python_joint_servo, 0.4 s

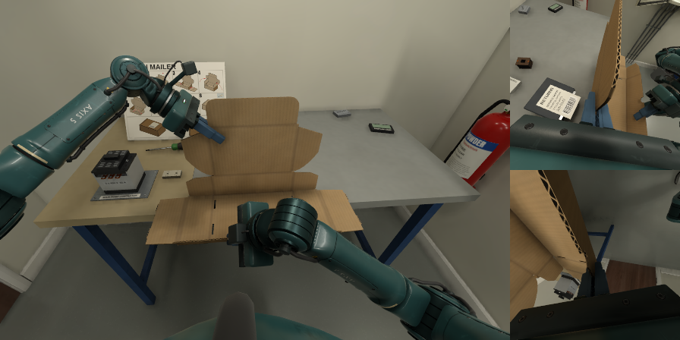R joints 28 18 -52 127 -153 88 -29, 376 25 926, 40 47 -79, -89 0 -45, 3. L joints 73 29 -55 76 -76 79 -48, 558 50 1077, 1 -74 -67, -100 -1 0, 2. Torso joints 417. Base. Head -4 41. Camera 114 -5 1353, 75 -5 -66, -7 -100 0
right.servo_j([0.481, 0.321, -0.900, 2.221, -2.664, 1.539, -0.514])
right.gripper.move(0.003)
left.servo_j([1.269, 0.501, -0.964, 1.319, -1.335, 1.370, -0.838])
left.gripper.move(0.002)
torso.move(0.417)
base.move(0.000, 0.000, 0.000)
head.move(-0.069, 0.715)

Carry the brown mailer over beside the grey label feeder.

right.servo_j([0.426, 0.336, -0.932, 2.183, -2.730, 1.456, -0.524])
right.gripper.move(0.000)
left.servo_j([1.217, 0.511, -0.973, 1.327, -1.350, 1.335, -0.873])
left.gripper.move(0.000)
